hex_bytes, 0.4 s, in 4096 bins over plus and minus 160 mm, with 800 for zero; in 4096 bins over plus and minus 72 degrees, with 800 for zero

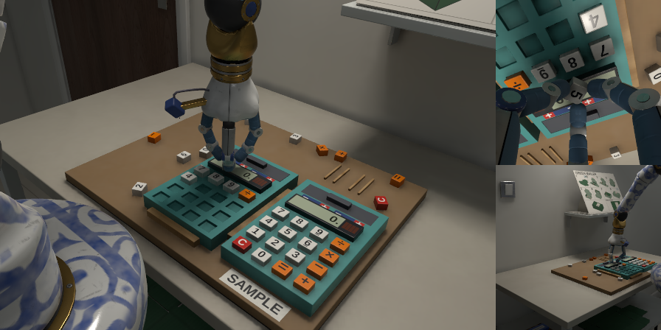R -13 371 589, 0 100 8, 3 -8 100, 20, tips 0 -18 146, 16 10 146, -15 9 147. Base. Camera 1252, 3 55 84, 100 -5 0

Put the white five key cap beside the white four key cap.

98164D7F77D6811B99F68800800800800800800800800800800800800
